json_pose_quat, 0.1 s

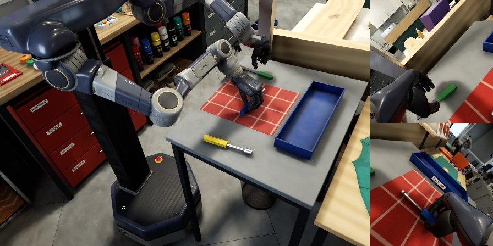R 499 172 19, 0 0 -100, 100 -3 0, 17, tips 16 32 124, 21 65 125, 4 62 125, -12 59 122, -28 60 109. L 467 385 59, 0 0 -100, -40 -92 0, 34, tips 15 -23 124, 21 -72 125, 4 -71 125, -12 -72 122, -28 -74 109. Base. Camera 735 -605 691, -43 60 -68, 87 47 -13
{"right": {"position": [0.499, 0.172, 0.019], "rotation": [0.001, -0.717, -0.697, 0.000], "gripper": 0.017, "thumb": [0.016, 0.032, 0.124], "index": [0.021, 0.065, 0.125], "middle": [0.004, 0.062, 0.125], "ring": [-0.012, 0.059, 0.122], "little": [-0.028, 0.060, 0.109]}, "left": {"position": [0.467, 0.385, 0.059], "rotation": [0.001, 0.979, -0.204, 0.002], "gripper": 0.034, "thumb": [0.015, -0.023, 0.124], "index": [0.021, -0.072, 0.125], "middle": [0.004, -0.071, 0.125], "ring": [-0.012, -0.072, 0.122], "little": [-0.028, -0.074, 0.109]}, "base": [0.000, 0.000, 0.000]}

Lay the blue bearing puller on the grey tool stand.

{"right": {"gripper": 0.002, "thumb": [0.015, 0.039, 0.122], "index": [0.021, 0.061, 0.124], "middle": [0.004, 0.060, 0.124], "ring": [-0.012, 0.058, 0.122]}, "left": {"position": [0.469, 0.386, 0.052], "thumb": [0.015, -0.022, 0.124], "index": [0.021, -0.071, 0.125]}}
